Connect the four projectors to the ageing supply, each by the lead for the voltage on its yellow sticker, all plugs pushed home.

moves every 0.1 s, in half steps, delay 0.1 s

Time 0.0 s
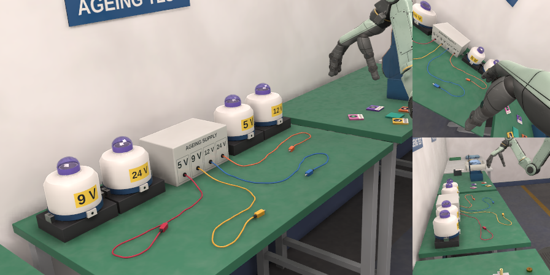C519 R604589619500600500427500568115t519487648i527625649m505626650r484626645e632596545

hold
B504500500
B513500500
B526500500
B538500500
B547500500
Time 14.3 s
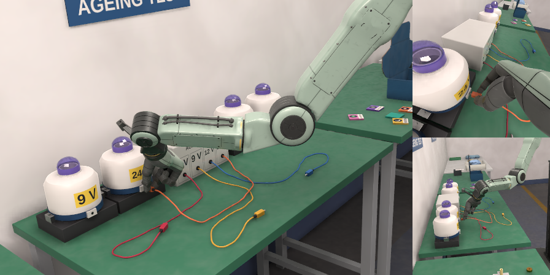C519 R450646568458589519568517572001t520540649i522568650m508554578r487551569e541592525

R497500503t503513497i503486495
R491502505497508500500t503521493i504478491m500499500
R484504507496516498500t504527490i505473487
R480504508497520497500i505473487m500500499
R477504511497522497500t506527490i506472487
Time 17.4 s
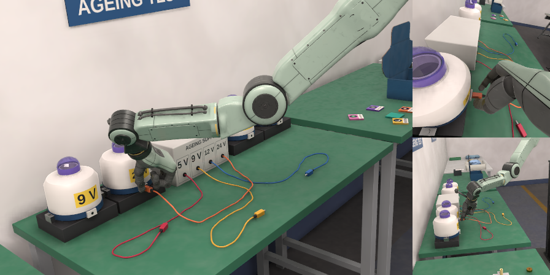C519 R448647569467591526585516551012t519534649i521579650m508552588r487548579e527579527

Rm499501501
hold
R501496499
R509480495499496499500
R521464491499492496500
R534462492497486494500
R545468495496480493500
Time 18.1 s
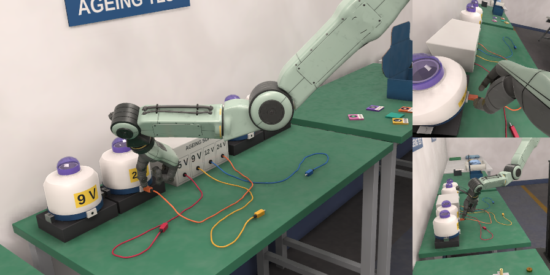C519 R451641568468592523583515554013t519534649i521579650m508553589r487548579e530583527

R554474501496476493500
R559482507494476494500
R566488512493474493500
R576492516493470493500
R584494522493468493500
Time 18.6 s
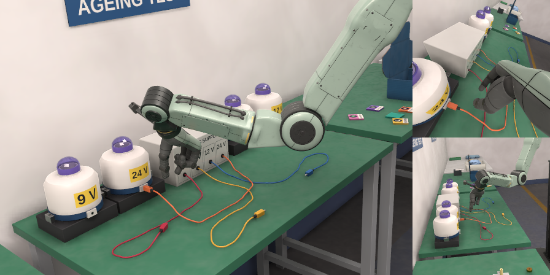C519 R467636568469595510568514572013t519534649i521579650m508553589r487548579e547596527

R588496526492466494500
R588500529492466497500
R590504531492466500500
R591504532493464501500
R590506533493464504500
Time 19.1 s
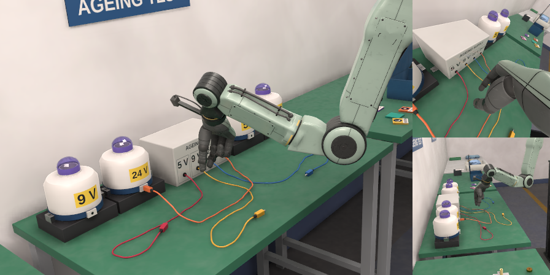C519 R492636575471595492542520589013t519534649i521579650m508553589r487548579e573607528

R588508535494466506500
R585508535496468507500
R583508532496468507500
R577508529497470508500
R570508527498474510500
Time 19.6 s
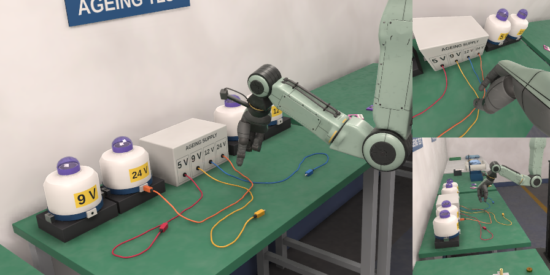C519 R515637584470593477509527596013t519534649i521579650m507553589r487548579e597612524

R567508527500476511500
R562510527501476510500
R560510526501476510500
R560510526501478510500
R560510526503478511500
